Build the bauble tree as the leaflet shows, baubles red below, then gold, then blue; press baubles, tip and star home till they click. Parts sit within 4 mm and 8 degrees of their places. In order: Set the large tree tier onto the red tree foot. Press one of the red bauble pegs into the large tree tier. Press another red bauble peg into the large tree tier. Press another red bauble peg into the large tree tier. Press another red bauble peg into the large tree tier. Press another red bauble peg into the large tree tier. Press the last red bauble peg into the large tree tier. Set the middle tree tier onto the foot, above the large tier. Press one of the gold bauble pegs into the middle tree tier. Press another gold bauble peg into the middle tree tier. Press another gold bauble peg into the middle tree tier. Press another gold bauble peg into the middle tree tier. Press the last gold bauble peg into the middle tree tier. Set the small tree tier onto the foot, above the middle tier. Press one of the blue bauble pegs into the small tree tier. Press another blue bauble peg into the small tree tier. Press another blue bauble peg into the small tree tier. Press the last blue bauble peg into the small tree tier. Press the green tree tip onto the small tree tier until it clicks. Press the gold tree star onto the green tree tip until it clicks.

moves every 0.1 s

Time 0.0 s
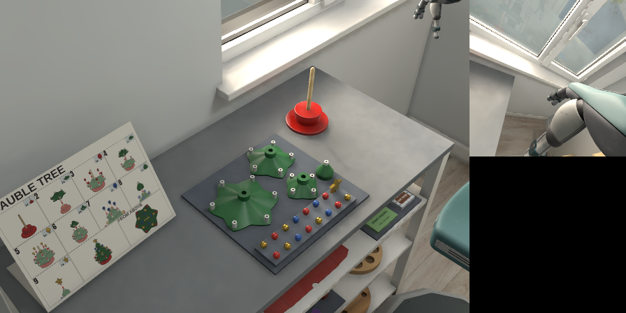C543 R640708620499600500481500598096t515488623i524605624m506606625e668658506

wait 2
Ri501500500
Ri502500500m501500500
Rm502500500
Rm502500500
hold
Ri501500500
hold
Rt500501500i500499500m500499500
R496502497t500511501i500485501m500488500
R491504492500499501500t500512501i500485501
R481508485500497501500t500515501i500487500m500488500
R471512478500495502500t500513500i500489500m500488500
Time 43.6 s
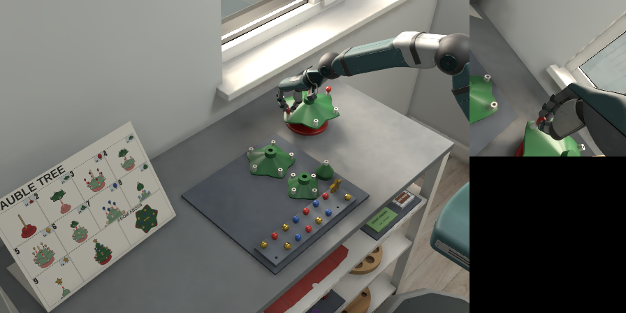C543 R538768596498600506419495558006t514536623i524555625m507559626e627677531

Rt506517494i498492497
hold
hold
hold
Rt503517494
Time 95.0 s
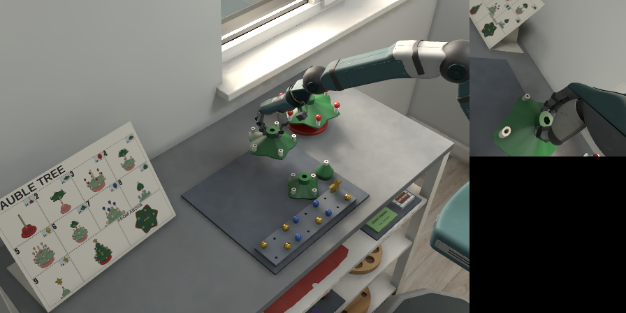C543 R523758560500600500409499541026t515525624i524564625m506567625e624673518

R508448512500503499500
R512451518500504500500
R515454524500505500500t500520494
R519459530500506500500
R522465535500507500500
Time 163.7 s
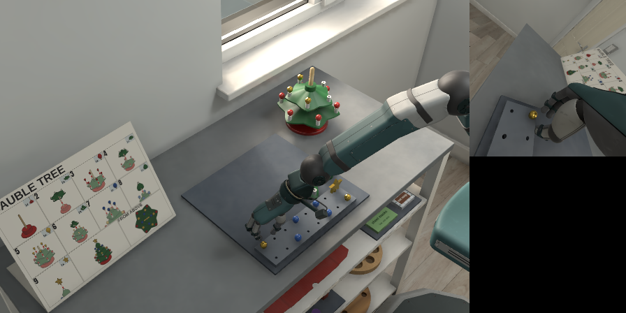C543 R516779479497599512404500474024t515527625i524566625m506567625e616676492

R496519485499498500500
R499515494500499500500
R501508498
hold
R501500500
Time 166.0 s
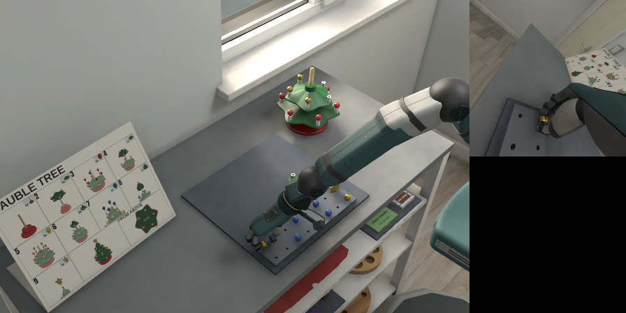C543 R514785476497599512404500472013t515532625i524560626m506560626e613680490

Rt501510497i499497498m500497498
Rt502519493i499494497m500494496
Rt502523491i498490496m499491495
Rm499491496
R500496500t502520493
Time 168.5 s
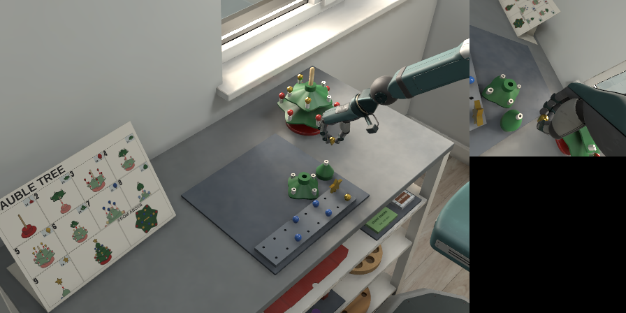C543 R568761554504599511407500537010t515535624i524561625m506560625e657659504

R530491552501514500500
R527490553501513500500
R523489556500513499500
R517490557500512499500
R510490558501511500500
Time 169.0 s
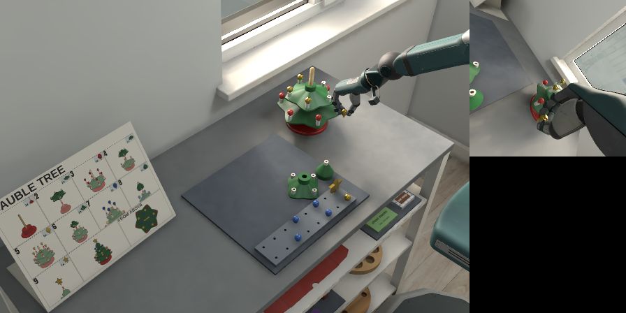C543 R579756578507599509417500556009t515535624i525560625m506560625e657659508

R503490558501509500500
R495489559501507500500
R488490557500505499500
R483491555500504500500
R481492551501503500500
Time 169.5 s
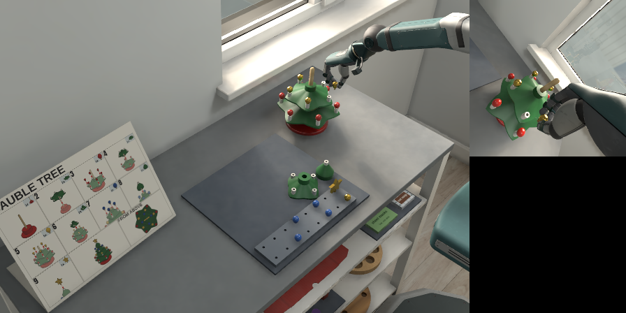C543 R574751608508599508425501566009t515536624i525560625m506560625e648664523

R481494547501502501500
R485500536501502501500
R491509521
R497511509
hold
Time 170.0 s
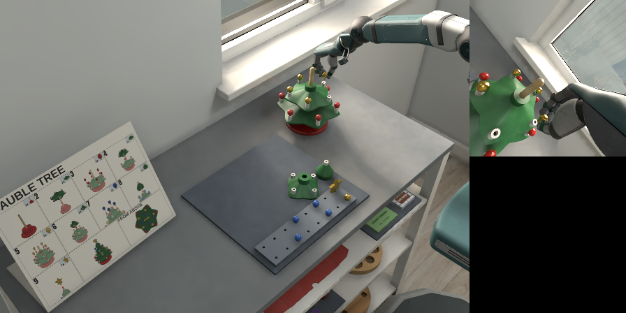C543 R569753621508599508426501568009t515536624i525560625m506560625e640672534

hold
hold
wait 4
R500504500
R500508501
R500510501
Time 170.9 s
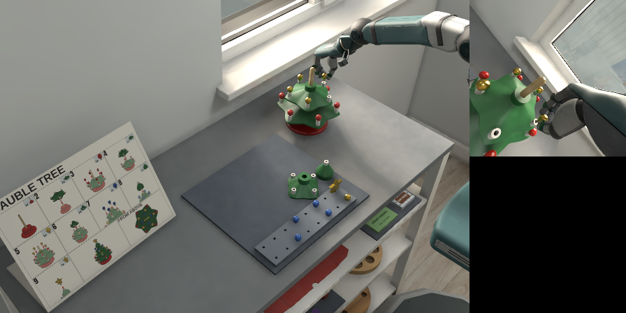C543 R569754621508599509426500568009t515536624i525560625m506560625e640672535

R500509500t503519493i497489496
hold
R500503500
hold
hold
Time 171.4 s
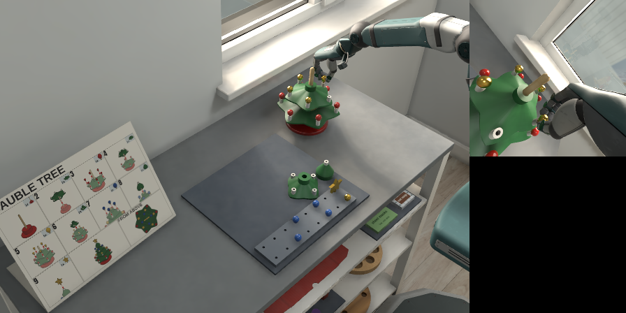C543 R569756621508599509426500568010t515535624i524561625m506560625e639672535

R500502500t503523491i498487495m500489495
R500504500t503526489i498486494m500488494
R500506500
R500508500i497486495
R500509500t504527489
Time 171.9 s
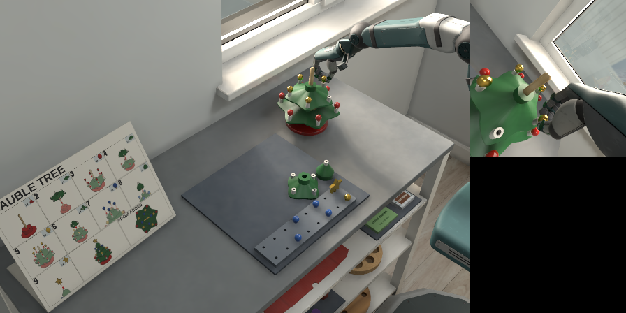C543 R569757621508599509426499568009t515535624i524560625m507559624e639673535

R500509500
R500510500
hold
hold
hold
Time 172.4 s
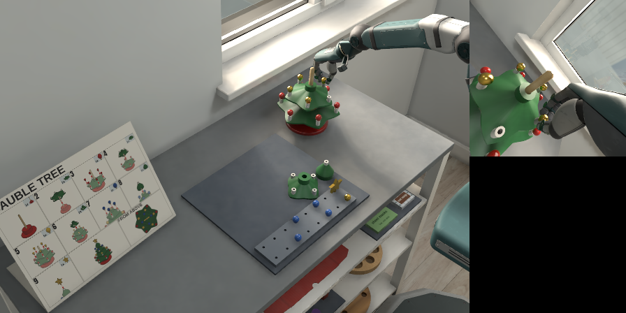C543 R569758621508599509426499568009t515535624i524560625m507559624e639673536

R500504500t502514496i499493498m500494498
R500502500t500501500i500500501m500499500
R500500500t500498500i500502500m500502500
R500498500t500496500i500504500m500504500
R499492499t500493499i500506499m500507500
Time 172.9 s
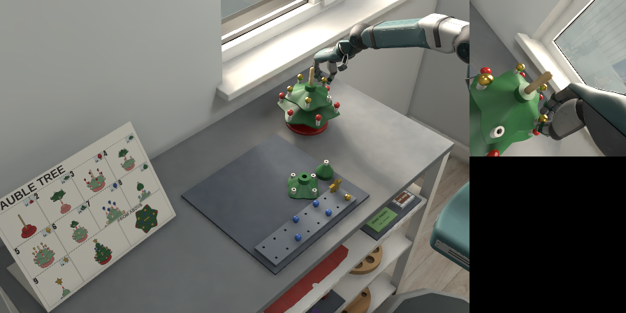C543 R569758621508599509426500568016t515532625i524563625m507562625e639673535

R500484497t500493499i500507499m500507500
R505479488500499499500t500496500i500503500m500503501
R511480478500497499500t500499500i500500501
R519492465500496498500
R525505456500495498500i500498500
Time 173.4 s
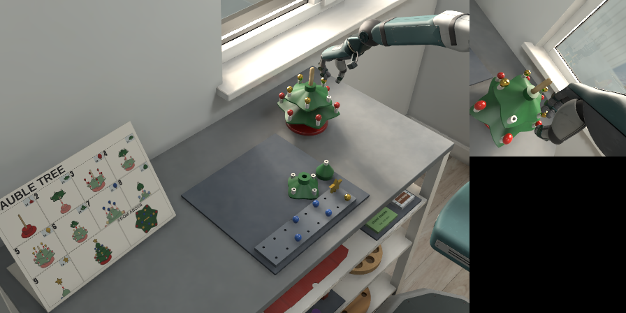C543 R574751610510599510424501565025t515527624i524567626m507567626e645667527

R527512452500495498500
R527512451500495498500
R525513450500494497500
R523513448500493497500
R518513447500491497500
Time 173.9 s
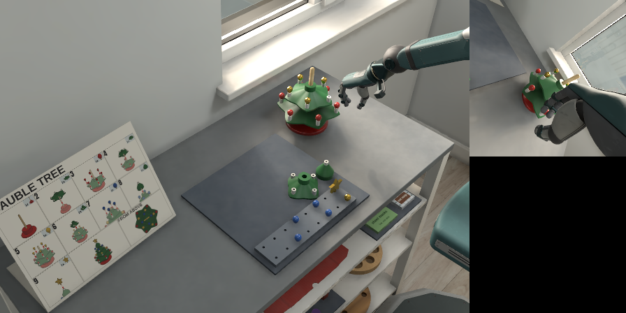C543 R587757584512598513417503556024t515527624i524566625m507566626e657659510

R514513445500490497500
R507514444500488497500
R502514443500486497500
R495514443500484497500
R490514442500482498500
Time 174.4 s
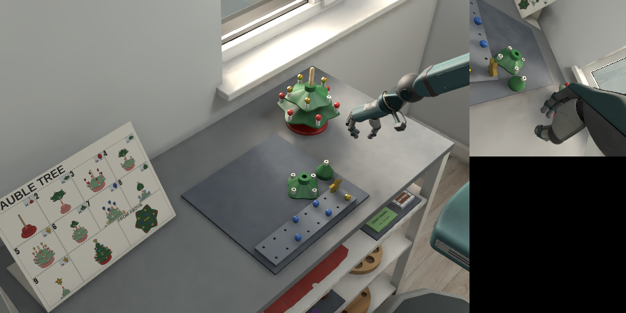C543 R590764556513598517406506534024t515527624i524566625m507566626e667658499

R485513443500482498500
R482512444500481498500
R479512445500481498500
R479513445501480499500
R479514446501481499500
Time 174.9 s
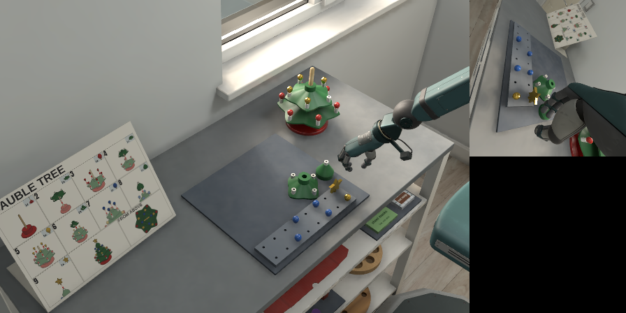C543 R582770533510597523401509504024t515527624i524566625m507566626e667658498

R481518448500482499500
R485526462500487499500
R491532477500493500500
R496528489
R498519494
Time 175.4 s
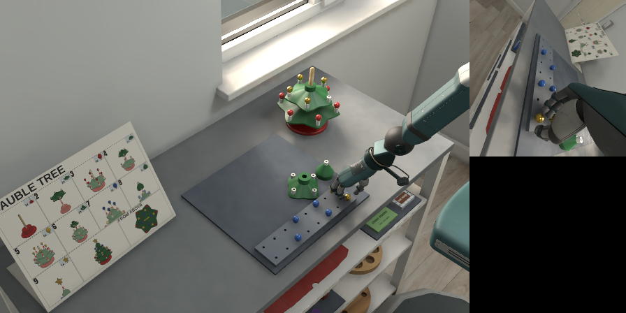C543 R576784518507596526402511486024t515527624i524566625m507566626e654659501

R499509497
hold
R500501499500500500500
Ri500501500
hold
hold
Ri500502501
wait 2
Rt500504500i500496500m500494500
Ri501495500
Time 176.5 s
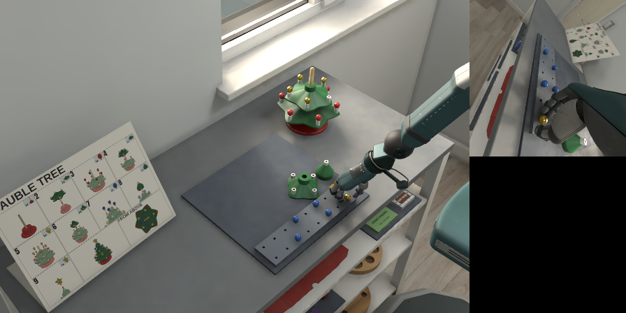C543 R576785517506597525402510485024t515527624i523565625m507566626e652659501

Rt500504500m500494500
Rt500504500i500495500m500494500
Ri500495500m500494500
Rt500501500i500495500m500500499
Rt500504499i499498499m500497498
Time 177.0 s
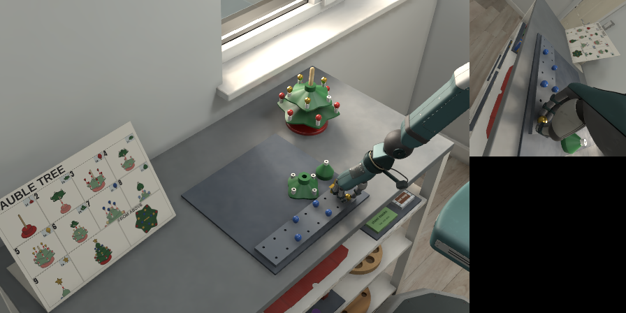C543 R576785517506597525402510485012t515531625i524558626m507559626e651659501

Rt501512496i498496497m499493496
Rt502520493i498492496m499489495
Rt501517494i499492497m499491496
R500495500t501512496i499494498m500493497
R500487500
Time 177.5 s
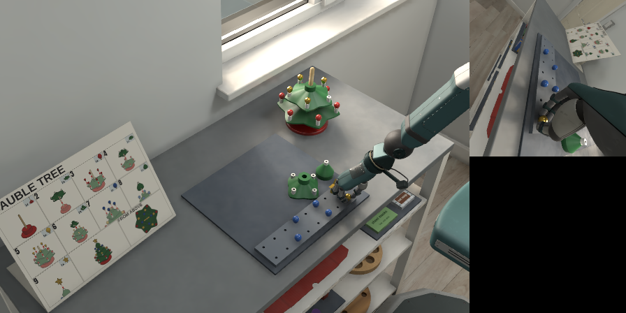C543 R576785517506597525402510485010t516534624i524558625m506558625e652659501

R500476505500501500500
R499466513500504500500
R497464527500508500500
R496471542500511500500t500514496m499492497
R496479552500513499500t501516495i499493498
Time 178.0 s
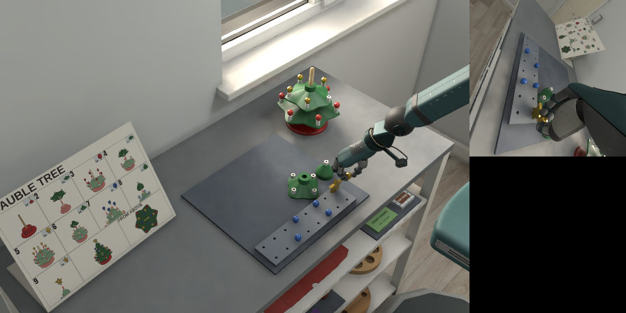C543 R575770527509597524401510495010t516533624i524558625m507558625e663658499

R496483557500514499500t501518494i499492497m499490496
R497484559500514500500i498491497
R497484560501513500500t501519493i498490497m499489495
R497485560501512500500
R498485560501511500500
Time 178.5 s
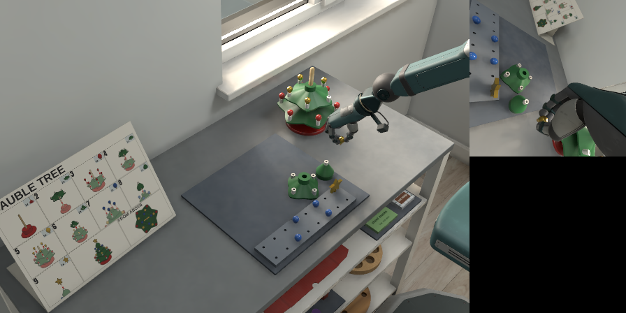C543 R573761555515597521402511519009t516534624i524558625m505558625e658659504

R498485560501511500500
R498484560501510500500
R497485559501510500500
R498485559501509500500
R498486557501508500500
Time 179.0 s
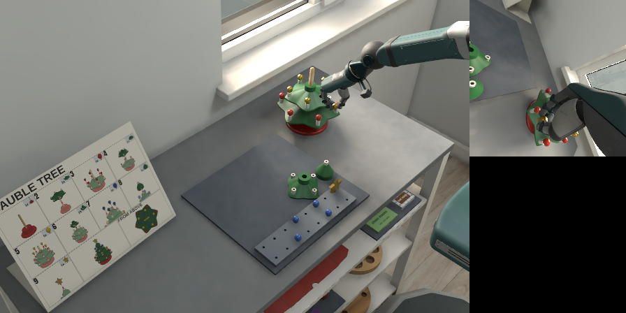C543 R571753584518597518407511536009t515534624i524557625m505558625e650662515

R498488554501507500500
R499495542501506500500
R500506525
R501510510
R501506504t500513496i498494498m501493497
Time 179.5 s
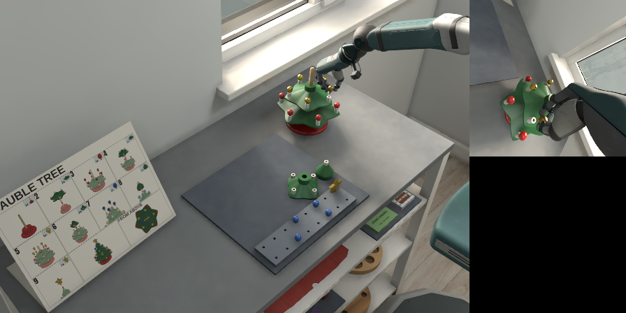C543 R570752601520597517411511543009t515534624i524557625m505558625e644666524

hold
hold
hold
hold
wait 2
R499504499
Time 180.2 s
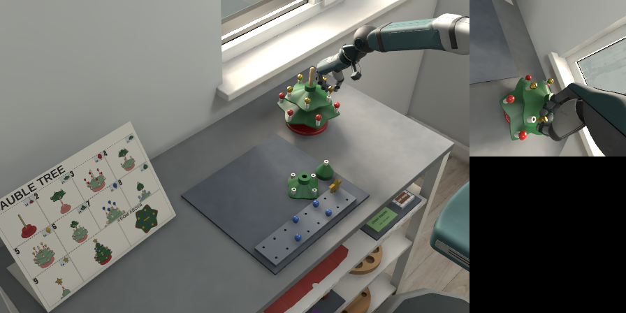C543 R570752602520596517411511543010t515533624i523558625m507558626e644666524

R498509499
R499511499
R500509500
R500505500
R500503500500500500500t500515495i499493497
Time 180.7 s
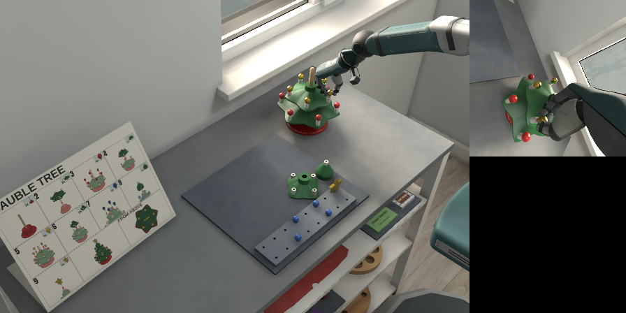C543 R570756602520597517410510543010t515533624i523558625m507558626e643666525

Rt500517494i499492497m499491496
Rt501519494i499492497m499490496
Rt502523491i498490496m499488494
R500503499t503526489i497489495m499486493
R499505498t503527489i497487495m499485493
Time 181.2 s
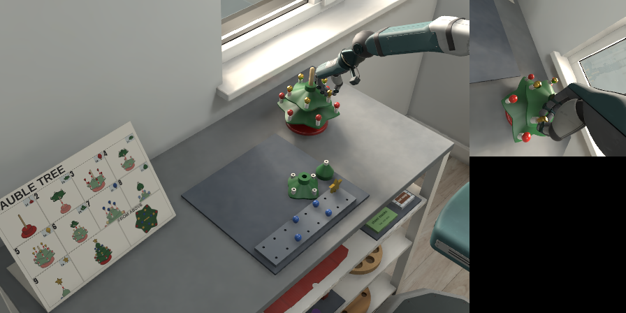C543 R570756602520597517410510543009t514534624i524557625m506558626e643666525

R499507498
R500509499
R500509500
R500509500
R500510500
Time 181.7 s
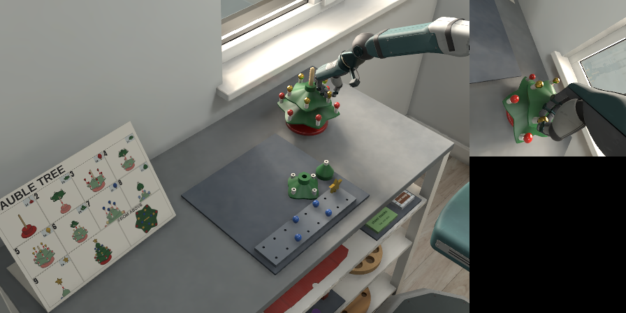C543 R570758601519597518410510543008t514534624i523556625m505557625e643667525

hold
hold
R500503500t503524490i498490496m501487494
R500501500t502519493i499492497m501490496
R500499500t502515495i499494498m501492497
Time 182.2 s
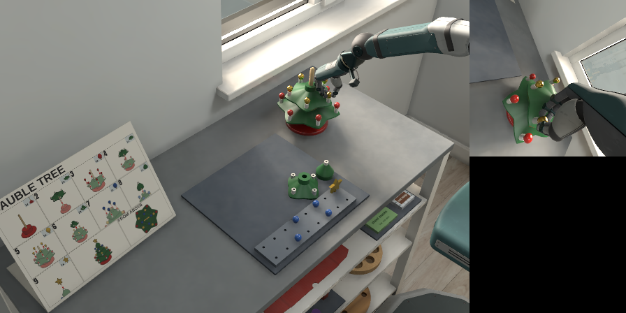C543 R570758601519597517410510543009t515533624i524556625m507558626e643667525

R500498499t501512496i499495498m499493497
R501499500t500510497i498496498m499494497
R502499502t500506499i499497499m500496498
Rt500505499i499497499
Ri499498500m500496499
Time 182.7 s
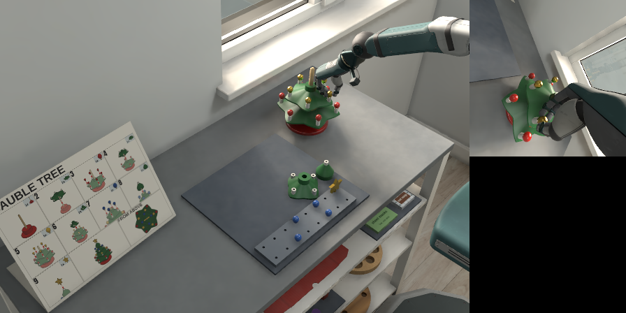C543 R570757602520596517411511543011t514533624i524558625m507559626e643667525

Rt501505499
hold
Rt501504499
hold
hold
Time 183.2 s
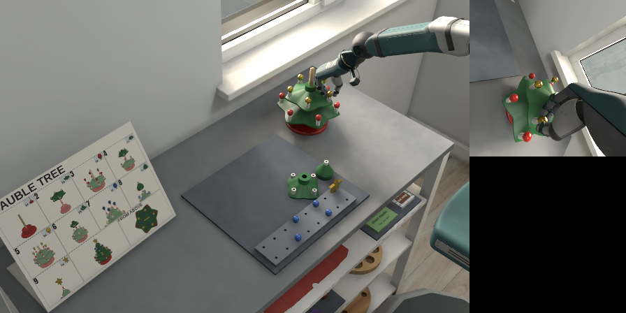C543 R570757602520596517411511543011t515532624i524558626m506559626e643667525

Rt500502499i500499499m500498499
Rt500501500i500501500m500501500
Rt500498500i500502500m500502500
Rt500496500i500504500m500504500
Rt500489500i500512500m500512500
Rt500483500i500521499m500521498
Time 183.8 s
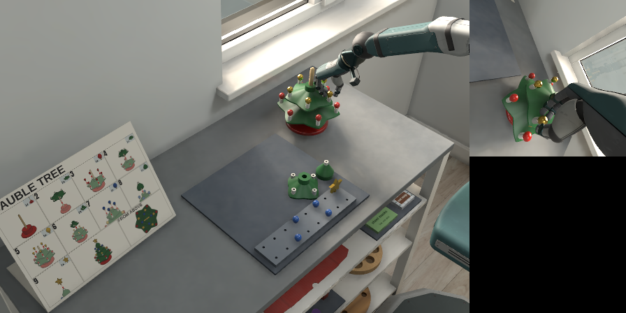C543 R570757602520596517411511543017t515529624i524561626m506562626e643667525

Rt500487500i500517500m500516499
Ri500509500
Rm500506500
Rt501499500i500499500m500506500
Rm500507501
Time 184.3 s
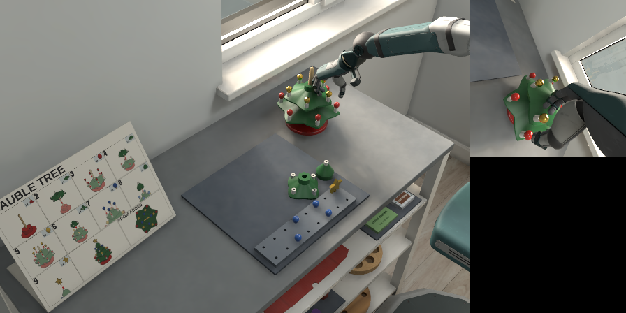C543 R571757602520596517411511543048t515515624i524579626m506576625e643667525

Rm500507501
Rm500508501
hold
R500496501
R503489499m500508501
R501485491499500501500m500507500
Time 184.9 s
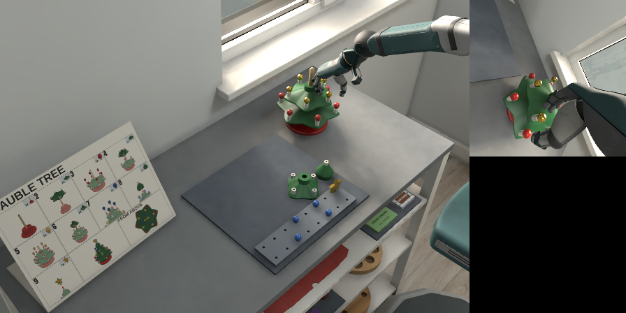C543 R571755601520596518411510543051t515514624i524579626m507582626e644666524

R496484479499500502500
R489493466498499503500m500498500
R484503456497498504500m500495500
R482511451496498504500m500495500
R481513449496498504500
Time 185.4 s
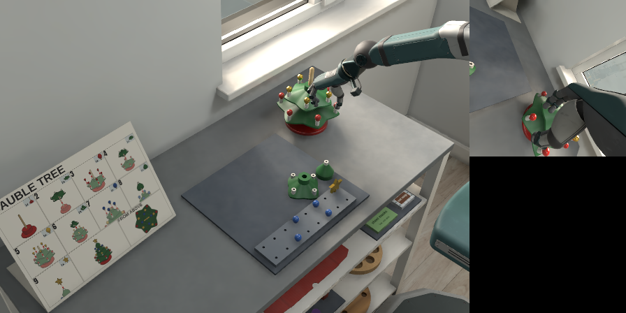C543 R564755581513598514409507541050t515514624i524579626m506580626e647663516

R480513448496497504500
R480514447496497504500m500499500
R480514447496497504500
R480513447496496504500
R479513447495496504500
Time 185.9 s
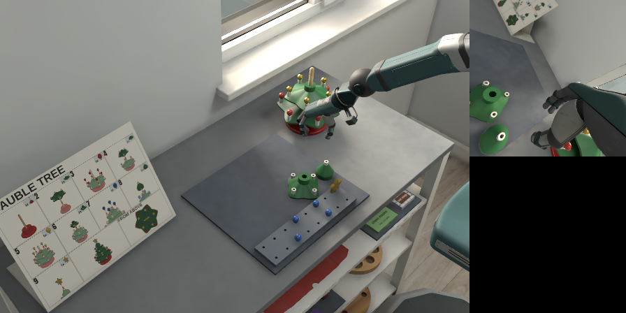C543 R554762555506600508406503535049t515514624i524579626m506579626e646662510

R480514446495496504500
R481515448495496503500
R482514452495497503500
R486514463496498503500
R492515478
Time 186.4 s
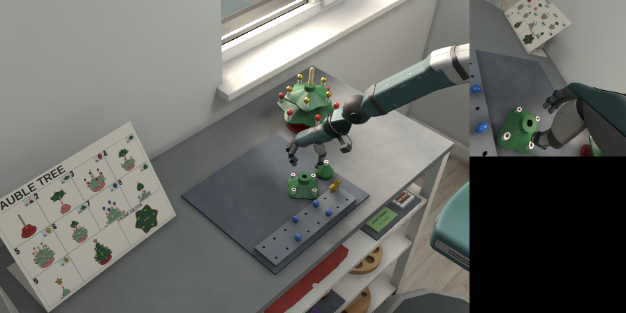C543 R546769533500600501405500530049t515514624i524579626m506579626e642663506

R497513490499499500500
R498507496
hold
hold
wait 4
R500504500
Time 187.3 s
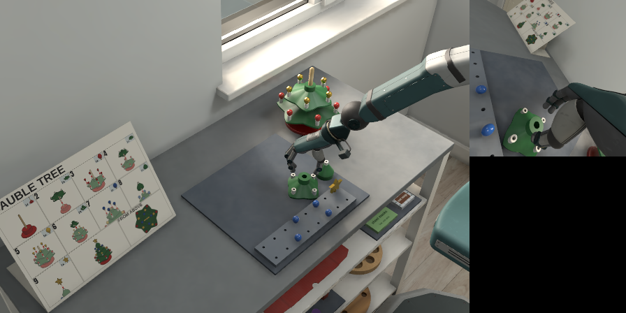C543 R545772531500600500404500529049t515514624i524579626m506579626e639664507

R501509500
R501516500
R500519500
R500517500
R500511500
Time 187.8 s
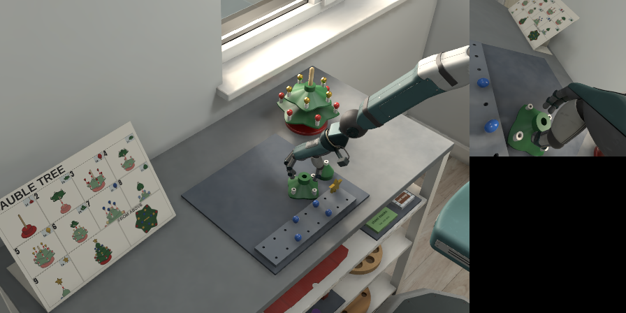C543 R545778531501600500404501529049t515514624i524579626m506579626e635666508

R501506500
hold
hold
hold
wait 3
Rt500505500i500494500m500495500
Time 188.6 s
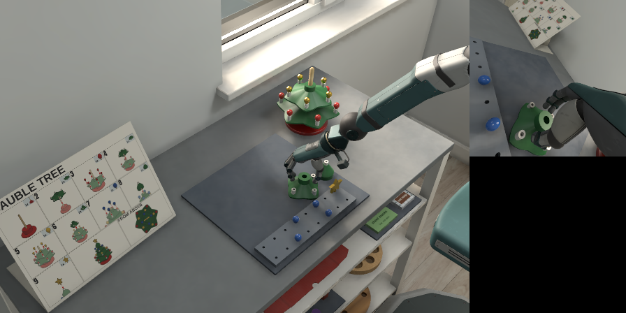C543 R545781531500600500404500529049t515514624i524579626m506579626e634666508

hold
Ri500494500m500495500
Rt500504500i500494500m500495500
Rt500504500i500494500m500495500
Rt500504500i500494500m500494500
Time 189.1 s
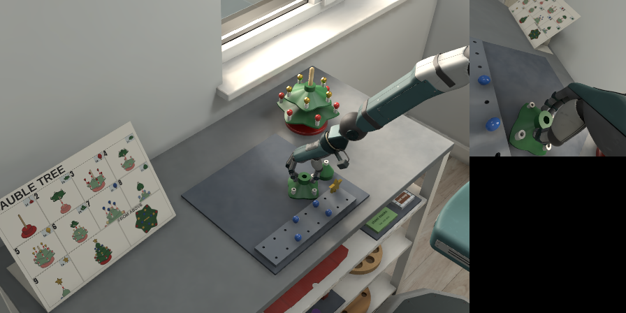C543 R545781531500600500404500529033t516521624i524568626m506570626e634666508

Rt500504500i500494500m500494500
Rt500504500i500494500m500494500
Rt499500500i500496500m500499500
Rt500508498i499496498m500496498
Rt501517496i499494498m500493497
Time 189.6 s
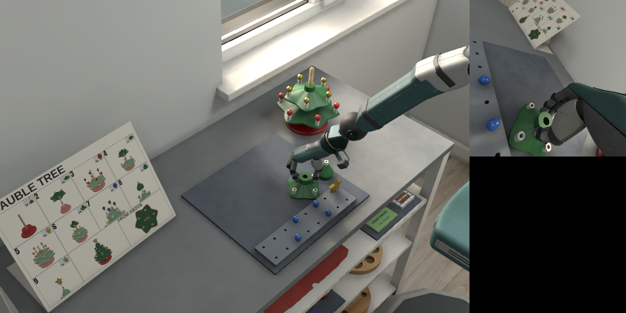C543 R545781531500600500404500529027t515523624i524564625m506566625e634666508

Rt502523494i498491497m500490496
R500495500
R500487500t502522494i498489497m499489496
R500475502500501501500
R501462506i499491497
